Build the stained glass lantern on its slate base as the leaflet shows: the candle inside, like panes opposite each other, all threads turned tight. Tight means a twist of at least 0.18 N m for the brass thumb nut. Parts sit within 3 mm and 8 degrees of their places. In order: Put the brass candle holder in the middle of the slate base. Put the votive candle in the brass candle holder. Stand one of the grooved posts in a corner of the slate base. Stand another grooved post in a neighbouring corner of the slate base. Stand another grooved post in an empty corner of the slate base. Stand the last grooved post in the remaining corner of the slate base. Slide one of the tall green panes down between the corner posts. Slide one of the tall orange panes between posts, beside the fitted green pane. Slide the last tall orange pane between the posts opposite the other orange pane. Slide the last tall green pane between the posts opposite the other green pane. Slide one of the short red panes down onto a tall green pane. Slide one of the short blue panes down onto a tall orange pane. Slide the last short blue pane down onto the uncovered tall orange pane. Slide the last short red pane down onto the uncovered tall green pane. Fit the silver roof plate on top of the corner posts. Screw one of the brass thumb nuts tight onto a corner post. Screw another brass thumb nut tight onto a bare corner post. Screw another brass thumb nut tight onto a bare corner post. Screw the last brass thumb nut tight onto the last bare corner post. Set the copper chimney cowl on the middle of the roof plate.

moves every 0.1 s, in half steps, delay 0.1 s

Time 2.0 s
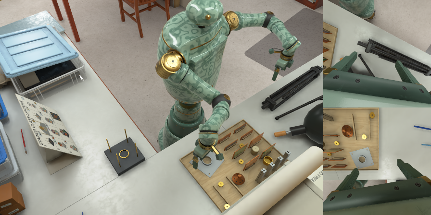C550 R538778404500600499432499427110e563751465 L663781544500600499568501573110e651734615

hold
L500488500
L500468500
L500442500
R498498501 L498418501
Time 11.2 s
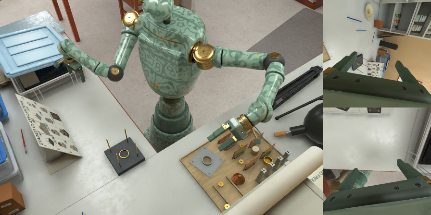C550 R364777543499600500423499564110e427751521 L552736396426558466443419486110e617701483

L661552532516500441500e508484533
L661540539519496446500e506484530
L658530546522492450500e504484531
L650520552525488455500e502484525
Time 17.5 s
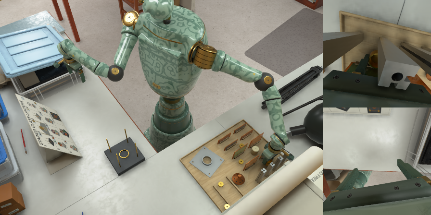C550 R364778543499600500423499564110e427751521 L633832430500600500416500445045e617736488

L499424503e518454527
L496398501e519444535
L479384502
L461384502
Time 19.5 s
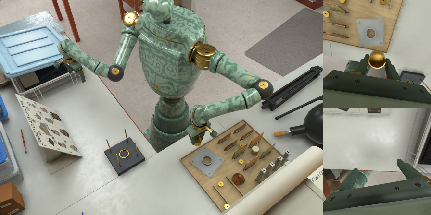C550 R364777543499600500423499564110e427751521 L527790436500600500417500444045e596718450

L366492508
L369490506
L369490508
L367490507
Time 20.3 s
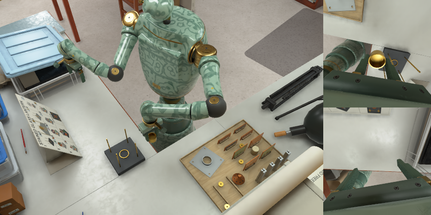C550 R364778543499600500423499564110e427751521 L470786440500600501417501445045e541717431

L367490507
L369490506
L384494506
L407502504
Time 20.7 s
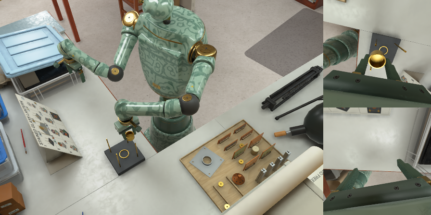C550 R364778543499600500423499564110e427751521 L443784442501600501417501445045e514717437

L445514503
L477522501
L496520498498498501500
L501512497
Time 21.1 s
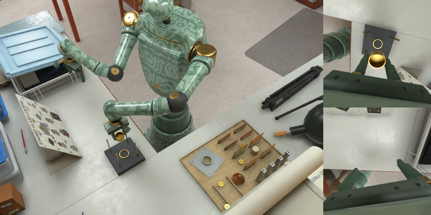C550 R364778543499600500423499564110e427751521 L436788443500600500417500444045e507720440

L500506500
hold
hold
hold
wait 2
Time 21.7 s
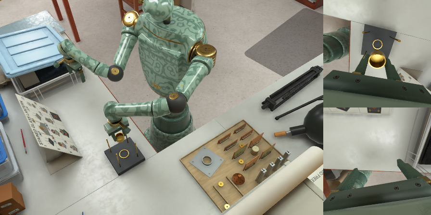C550 R364778543499600500423499564110e427751521 L436789443500600500417500444045e507721441

L502516496
L503538493502500499500
L502560496
L502574499499500498500
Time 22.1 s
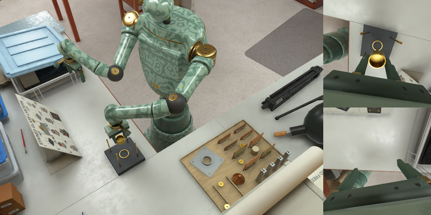C550 R364778543499600500423499564110e427751521 L436797441501600501417501444045e506725442

L502582499
L501580502
L501574502
L500564500
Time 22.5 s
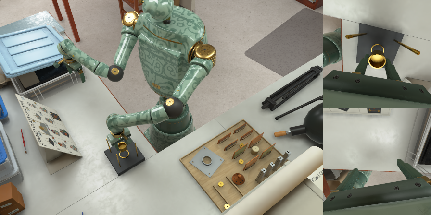C550 R364778543499600500423499564110e427751521 L436814441502600501417502444045e503735445

L500546500
L501528502
L500514500
L503508501
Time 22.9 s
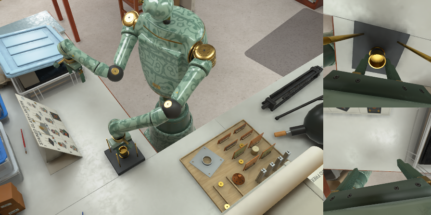C550 R364778543499600500423499564110e427751521 L436822441501600500417501444045e502740448

hold
L500500500
hold
hold
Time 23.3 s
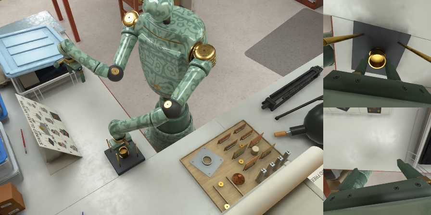C550 R364778543499600500423499564110e427751521 L436823441501600501417501444045e502741448

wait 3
L500502500
L501506502
L501510502
L501510502
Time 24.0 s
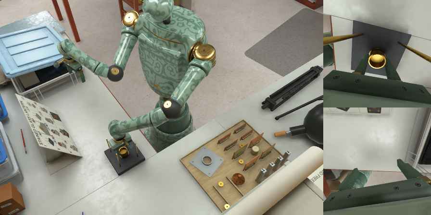C550 R364778543499600500423499564110e427751521 L436824441501600500417501444045e502741449

L499510503
L499510503
L501510502
L500510500
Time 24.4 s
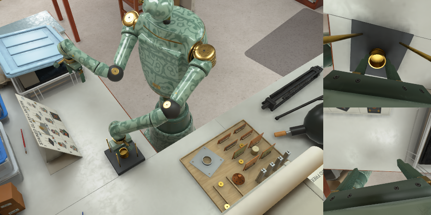C550 R364778543499600500423499564110e427751521 L436826441501600501417501444045e501743450

L500508500
hold
hold
L500500500500500500515
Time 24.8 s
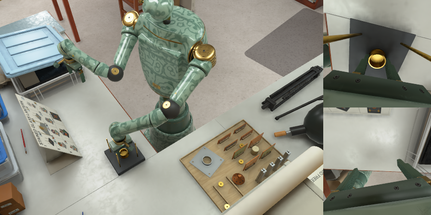C550 R364778543499600500423499564110e427751521 L436828441501600500417501444045e501744450

hold
hold
hold
hold
L501480502
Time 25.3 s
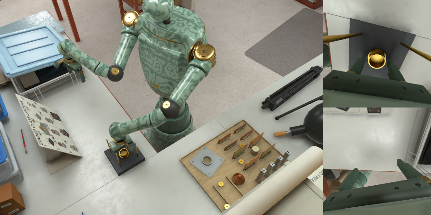C550 R364778543499600500423499564110e427751521 L436828441501600501417501444060e501744450

L501462502
L502450499
L503448501
L500444500
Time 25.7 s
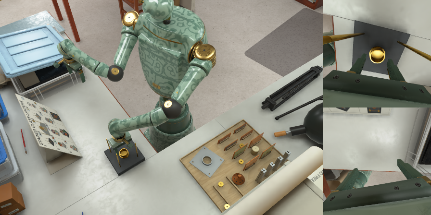C550 R364778543499600500423499564110e427751521 L436818441501600500417501444060e503738446

L500444500
L500444500
L501444502
L501444502
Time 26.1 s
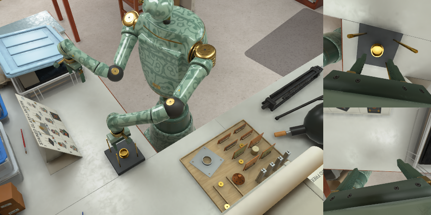C550 R364778543499600500423499564110e427751521 L436806441501600500417501444060e505731443

L502444499
L502442499
L508440502
L543444503
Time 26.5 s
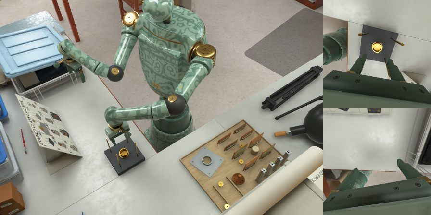C550 R364778543499600500423499564110e427751521 L437794441501600500417501444060e507723441

L582452503e580460461
L612480502e603474460
L632506503
L638518504
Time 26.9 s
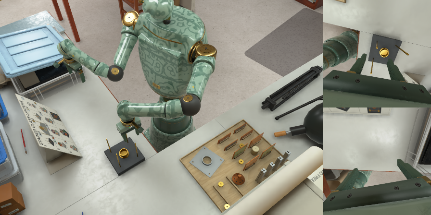C550 R364778543499600500423499564110e427751521 L458788442500600500417500444060e528718432

L636520505
L638520504
L638520504
L638520504
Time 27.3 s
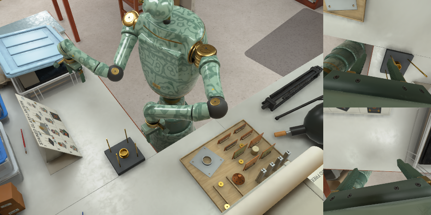C550 R364778543499600500423499564110e427751521 L487792442500600500417500444060e556719432

L636518505
L638518504
L639520506
L639520506
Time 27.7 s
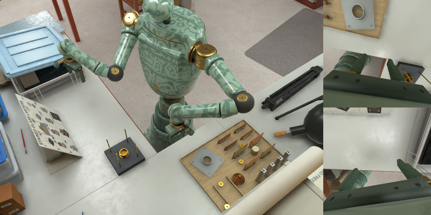C550 R364778543499600500423499564110e427751521 L516796442500600500417500444060e585719442

L638520504500502500500
L638520504
L639520506502500499500e594492615
L635518504e582494619
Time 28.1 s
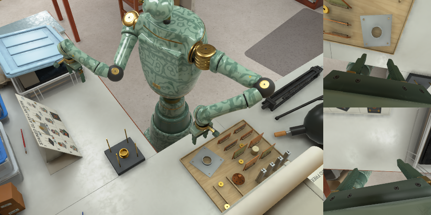C550 R364778543499600500423499564110e427751521 L546801443500600500417500445060e609718465

L635518504
L636518505
L636518505
L635516504
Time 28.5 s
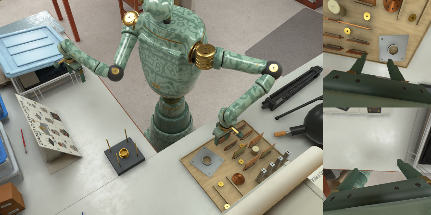C550 R364778543499600500423499564110e427751521 L575805444500600500417500445060e620714488

L635516504e514488572
L635518504e511496563
L632518503
L620518504500500500500
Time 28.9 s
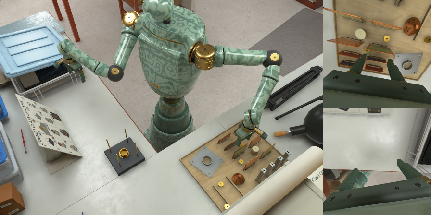C550 R364777543499600500423499564110e427751521 L604809444500600500417500444060e622713501

L600520503
L562526502
L526528499
L506522498
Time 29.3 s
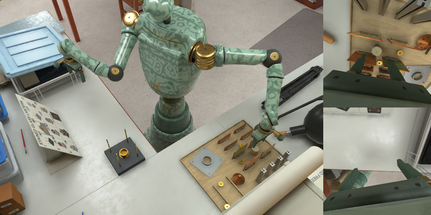C550 R364777543499600500423499564110e427751521 L619814445499600500417500444060e623715501

L500514500
Le501510504
L498502501
hold
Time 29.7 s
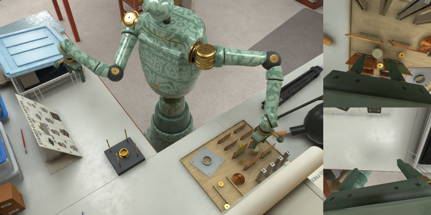C550 R364777543499600500423499564110e427751521 L619816445500600500417500444060e623716501

L500500500
hold
hold
L500514500498500501496
L502530499
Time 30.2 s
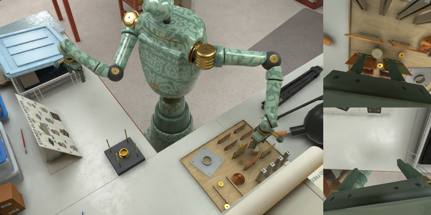C550 R364778543499600500423499564110e427751521 L618817444499600500417500444056e623717501

L501544497
L499552498
L500544500
L501530502
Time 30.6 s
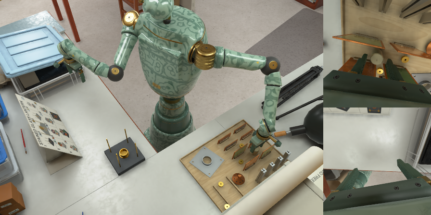C550 R364778543499600500423499564110e427751521 L619828444499600500417499444056e622723497

L501514502
L500504500
hold
hold
L500498500500500500460
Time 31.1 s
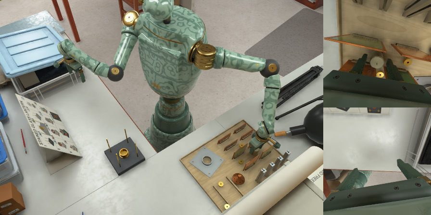C550 R364777543499600500423499564110e427751521 L619830444499600500417499444056e621724496

L500498500500500500460
L498500501500500500460
L498500501500500500490
L500500500500500500490
L501500502500500500490
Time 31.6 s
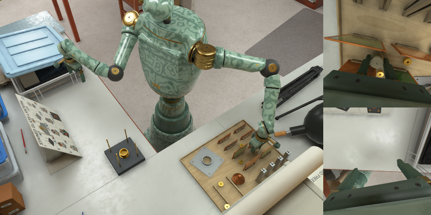C550 R364778543499600500423499564110e427751521 L619830444499600500417499444037e621724496

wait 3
L500500500
hold
hold
L500480500
L498454501e505476518
L489422502e506458527
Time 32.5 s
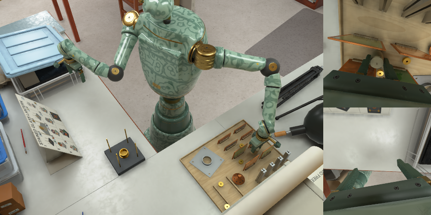C550 R364777543499600500423499564110e427751521 L618825444499600500417499444037e622721498

L476400499e505444533
L446398498e502444525
L414408497e500454514
L391436498e497474492
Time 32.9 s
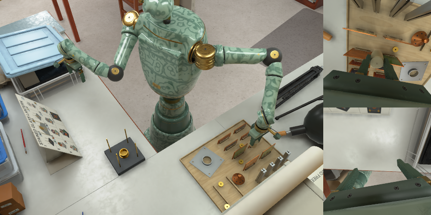C550 R364777543499600500423499564110e427751521 L608804444500600499417499445037e623710503

L374460498e496492469
L365476496e493504447
L365480496e490514435
L366482498500500500500e483524420
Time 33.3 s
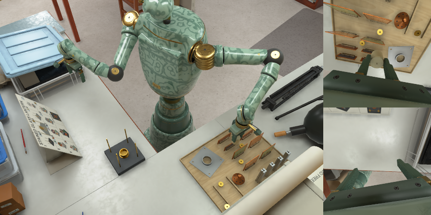C550 R364778543499600500423499564110e427751521 L580798443500600500417500444037e621710493

L366482498
L366482498
L366484498
L365484496
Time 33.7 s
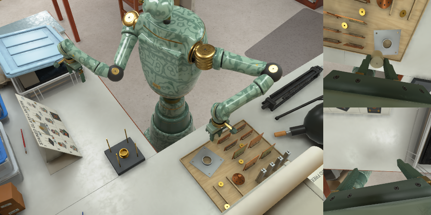C550 R364777543499600500423499564110e427751521 L551794443501600499417500444037e613715471

L366482498
L366482498
L368482497
L368482497e381508411
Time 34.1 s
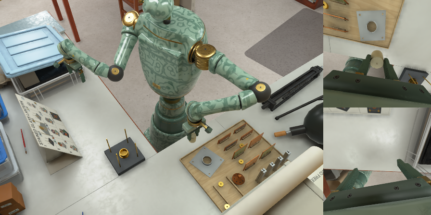C550 R364777543499600500423499564110e427751521 L522790442501600500417500444037e592719447

L366482498e377498424
L368482497499498503500
L368482497
L368482497
